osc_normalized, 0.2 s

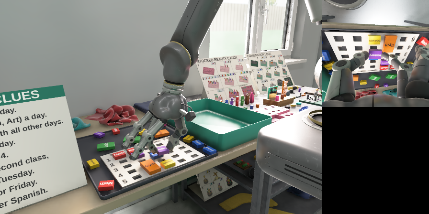R 433 207 70, 14 13 -98, 5 99 14, 34, tips 0 -30 176, 30 111 167, 0 27 178, -30 110 168. Base. Camera -83 562 387, 79 -54 -29, -57 -82 -3

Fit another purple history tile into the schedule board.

[0.003, 0.002, -0.030, 0.007, -0.001, 0.002, 0.74, 0.000, 0.000, 0.000, 0.000, 0.000, 0.000, 0.000, 0.000, 0.000, 0.000, 0.000, 0.000, 0.000, 0.000, 0.000]
